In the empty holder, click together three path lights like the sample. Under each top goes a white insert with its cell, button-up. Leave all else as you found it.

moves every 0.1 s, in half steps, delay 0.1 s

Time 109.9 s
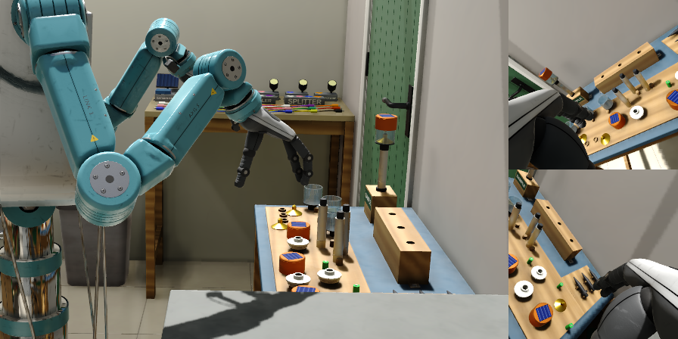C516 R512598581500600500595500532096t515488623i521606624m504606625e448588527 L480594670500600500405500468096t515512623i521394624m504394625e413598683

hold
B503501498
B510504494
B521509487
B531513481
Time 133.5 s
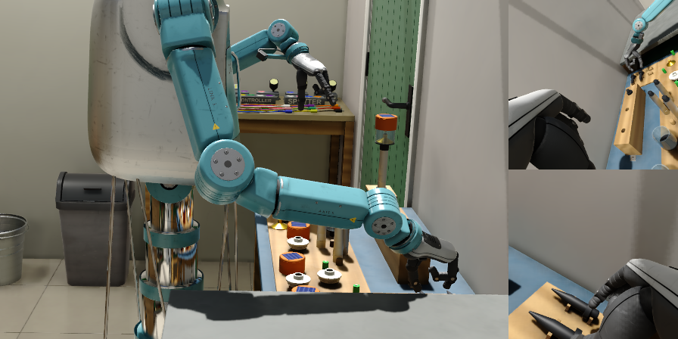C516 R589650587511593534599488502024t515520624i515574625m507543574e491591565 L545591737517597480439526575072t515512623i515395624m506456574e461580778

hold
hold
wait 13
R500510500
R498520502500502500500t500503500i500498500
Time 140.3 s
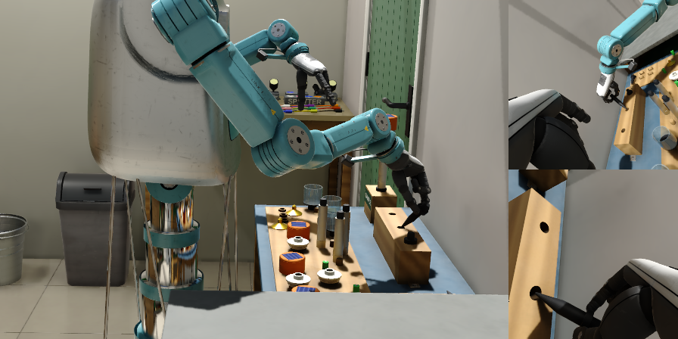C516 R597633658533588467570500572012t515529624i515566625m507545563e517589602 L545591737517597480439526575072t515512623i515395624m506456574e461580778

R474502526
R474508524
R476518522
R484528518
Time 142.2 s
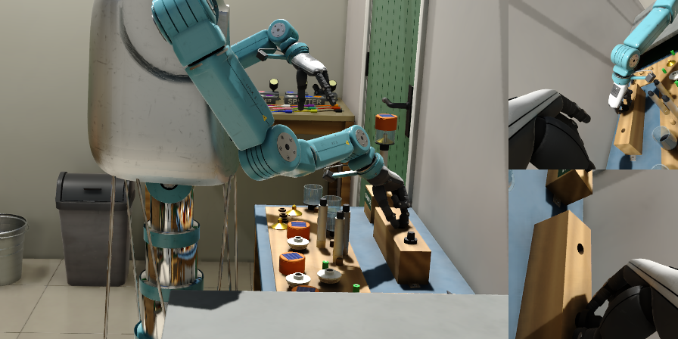C516 R589644665533588467570500572013t515527624i515567625m507544566e511592607 L545591737517597480439526575072t515512623i515395624m506456574e461580778

Rt500497500i500502500
Rt500497500i500503500
Rt500494500i500507500m500499503
R500494500i500508500m500499505
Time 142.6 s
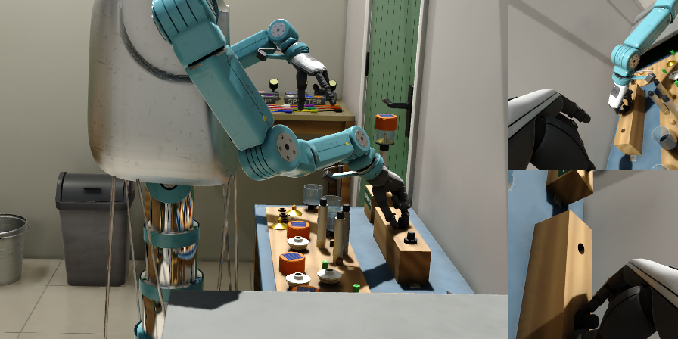C516 R589644665533588467570500572017t515525624i515569625m507545566e511592607 L545591737517597480439526575072t515512623i515395624m506456574e461580778

R500480500i500507500m500500506
R506466492502502500500t500498500i500502500m499500505
R516460474506508504500i500499500
R529462450510514510500i500498500
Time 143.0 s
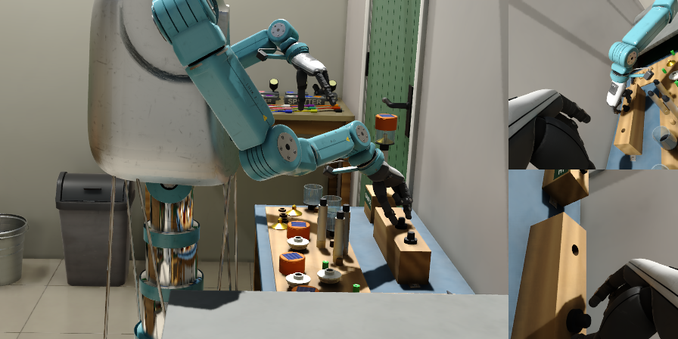C516 R589641665533589468570500572025t515520624i515576625m507544571e512592606 L545591737517597480439526575072t515512623i515395624m506456574e461580778

R541470428516520514500m500500501 L500500500
R547476417520524516500
R549478411522526516500
R545482409522526516500
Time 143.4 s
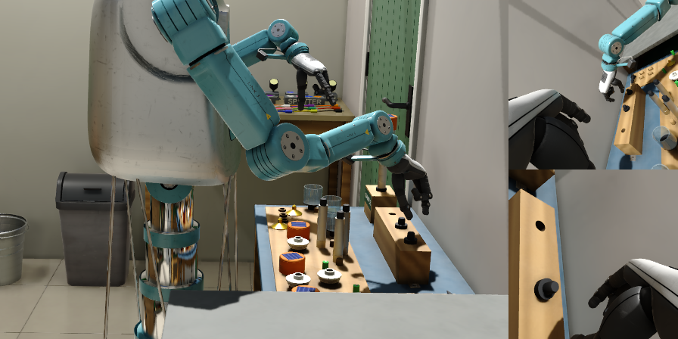C516 R597634651521594474579500561025t515520624i515575625m506543574e515590599 L545591737517597480439526575072t515512623i515395624m506456574e461580778

R535490408522526514500
R527498406522526512500
R519506404524524512500e497492450
R511514404524524510500e491494448
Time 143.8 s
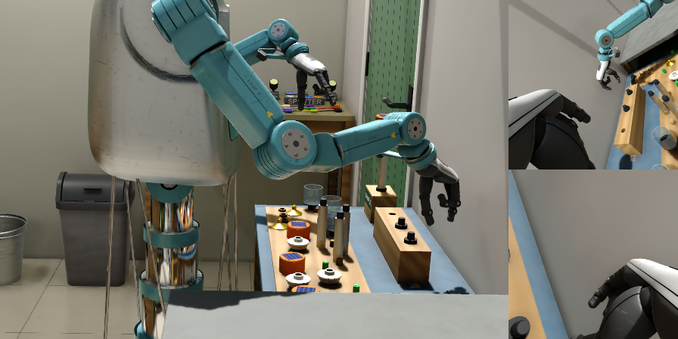C516 R604631632506599488589500545025t515520624i515575625m506544574e517587590 L545591737517597480439526575072t515512623i515395624m506456574e461580778

R505520402524526508500
R497526400526526508500
R493530400526526508500
R493530400526526506500
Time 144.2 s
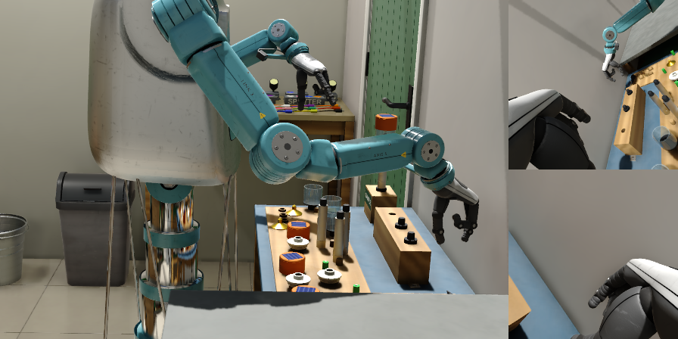C516 R605635615499600503595500530025t515520624i515575625m506544574e514586580 L545591737517597480439526575072t515512623i515395624m506456574e461580778

R493532402526524504500
R495534414524524502500
R495542436520520502500
R496542462516516500500
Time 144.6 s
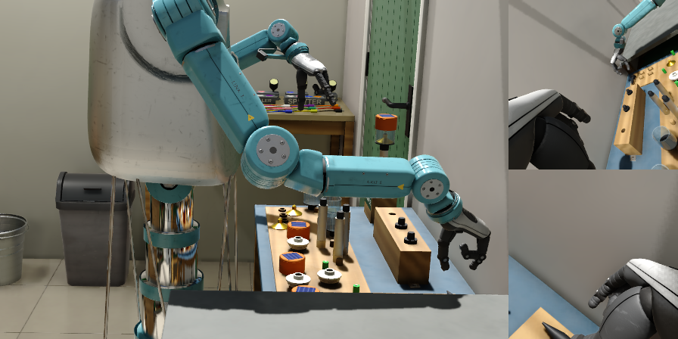C516 R603642592497597526600500510025t515520624i515575625m506544574e510586573 L545591737517597480439526575072t515512623i515395624m506456574e461580778

R498538484510512500500
R500526496506506500500
R500512500502502500500
hold
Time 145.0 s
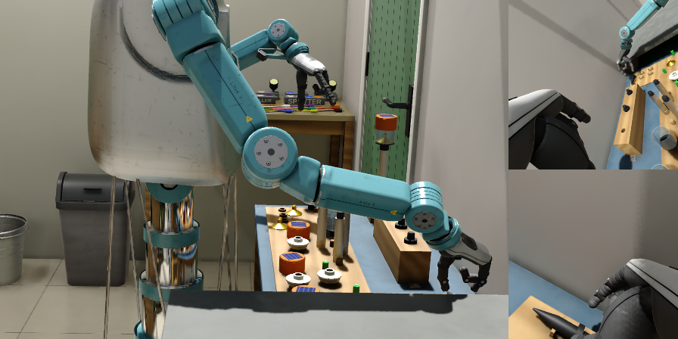C516 R603649587499594534600500501025t515520624i515575625m506544574e510587574 L545591737517597480439526575072t515512623i515395624m506456574e461580778

hold
hold
hold
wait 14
R502510500
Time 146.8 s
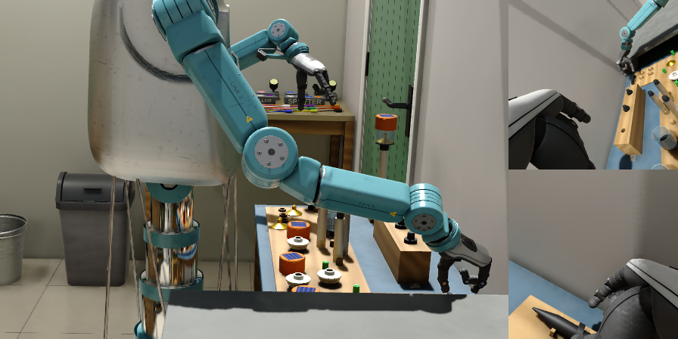C516 R603650587500594534600500501025t515520624i515575625m506544574e510587574 L545591737517597480439526575072t515512623i515395624m506456574e461580778

R502520500500498500500t500502500i500498500
R502530500t500505500i500495500
R500536500
R500532500t500504500i500495500
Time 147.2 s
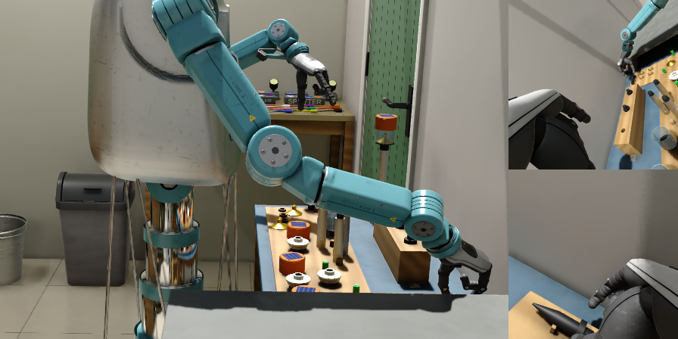C516 R603654587499594534600500502022t515521624i516573625m506544574e512586576 L545591737517597480439526575072t515512623i515395624m506456574e461580778

R500522500t500504500i500495500
R500512502i500495500
Rt500504500i500495500
Rt500499500i500495500
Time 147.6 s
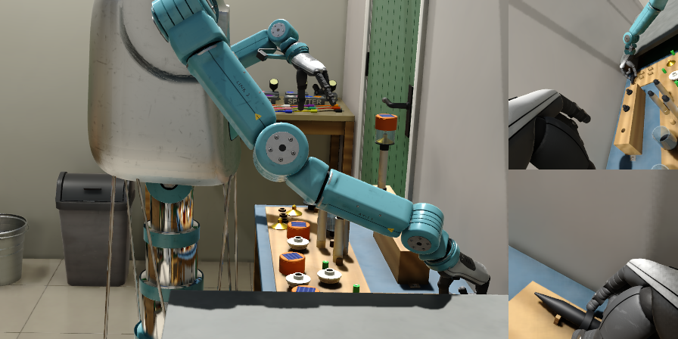C516 R603659588499594534600500502015t515526624i516567625m506544574e515585578 L545591737517597480439526575072t515512623i515395624m506456574e461580778

Rt500501500i500498500
Rt500506499i500495499m500500499
Rt501511497i501492497m500500497
Rt501512497i501491497
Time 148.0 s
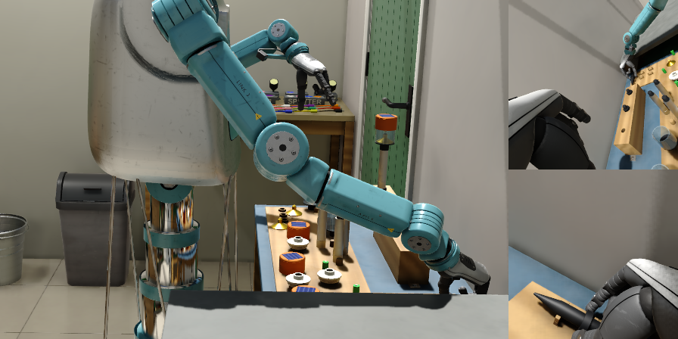C516 R603659588499594534600500501014t515525625i516565626m506544574e515585578 L545591737517597480439526575072t515512623i515395624m506456574e461580778

Rt501512497i501489497m500500497
Rm500500497
Rm500500497
Rm500500497
hold
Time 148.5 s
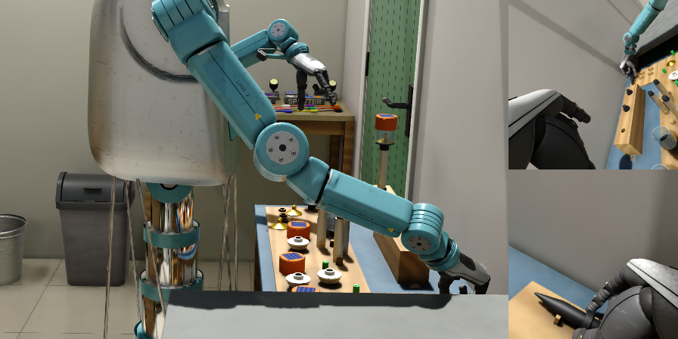C516 R603659588499594534600500502012t515527624i515565625m506544569e515585578 L545591737517597480439526575072t515512623i515395624m506456574e461580778

Rm500500497
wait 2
Rm500500497
R500496500
R500484500
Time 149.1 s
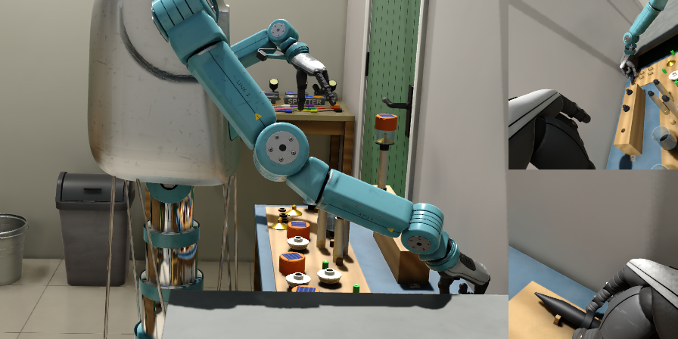C516 R603659588499594534600500501012t515527624i515565625m506544564e515585578 L545591737517597480439526575072t515512623i515395624m506456574e461580778

R500466502m500501499
R500448512496496500500
R500436528494490500500
R501436558488482498500
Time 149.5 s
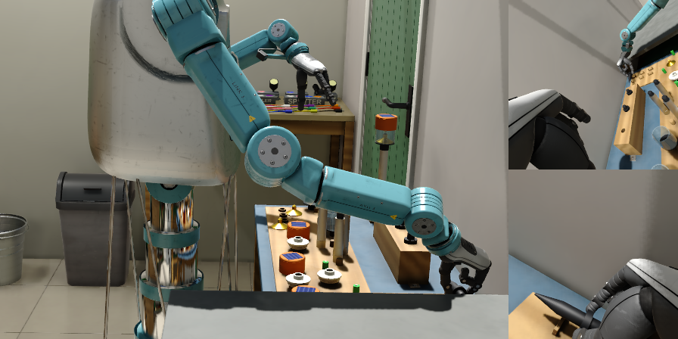C516 R603651589499595532600500504013t515527624i515565625m506545563e511586575 L545591737517597480439526575072t515512623i515395624m506456574e461580778

R501442584482474498500
R501444598478470498500
R501444600478468496500
R499446600480468494500
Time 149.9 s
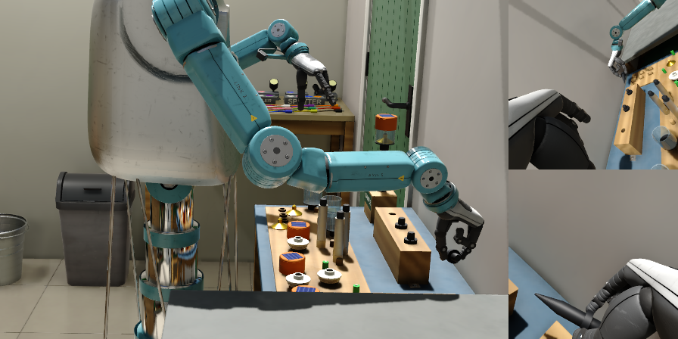C516 R603638606496598518597500522013t515527624i515565625m506545563e511587576 L545591737517597480439526575072t515512623i515395624m506456574e461580778

R499446598480470494500
R499446598480470494500
R499446596480468492500
R499448596482468490500
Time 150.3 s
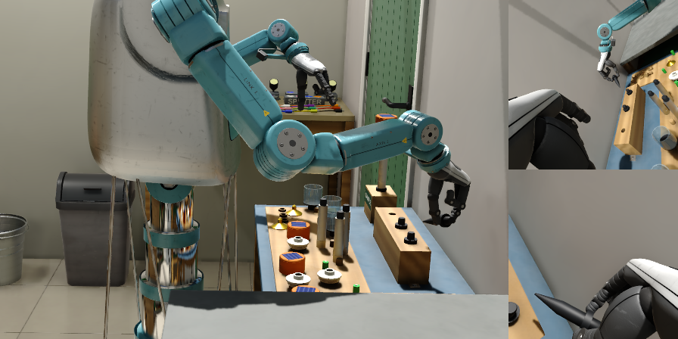C516 R603627627499600502590500544013t515527624i515565625m506545563e517585582 L545591737517597480439526575072t515512623i515395624m506456574e461580778

R499450598482470488500
R497458600482470488500
R497468602484468488500
R495480602484470486500
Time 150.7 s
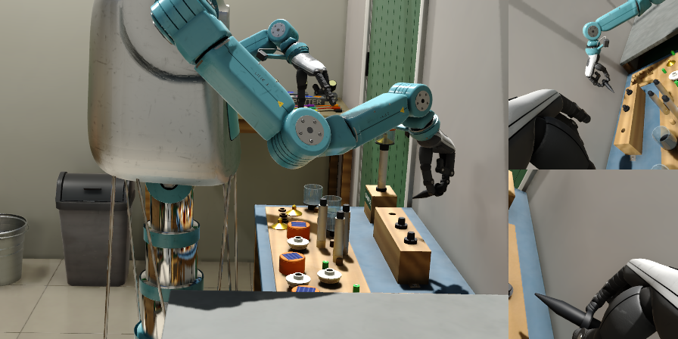C516 R603618645507599491579500561013t515527624i515565625m506545563e524582592 L545591737517597480439526575072t515512623i515395624m506456574e461580778

R495490604484470484500
R495502606486470484500
R495514604488470484500e513482562
R495526594488468482500e515476546
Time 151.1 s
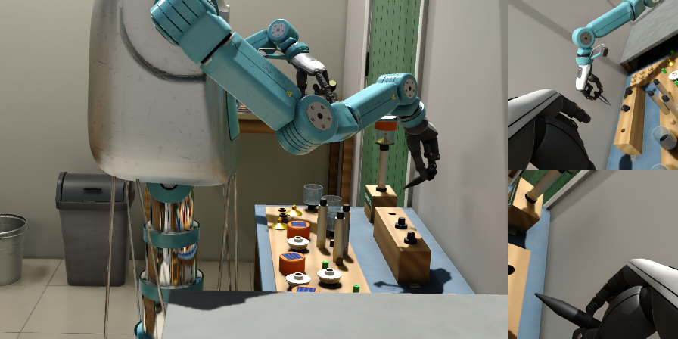C516 R603616669523596482562500579013t515527624i515565625m506545563e528578606 L545591737517597480439526575072t515512623i515395624m506456574e461580778

R495538578490470482500e520472532
R495552550492474484500e514478516
R496556526494480486500t500511497e510486508
R498548510496486490500e506490500
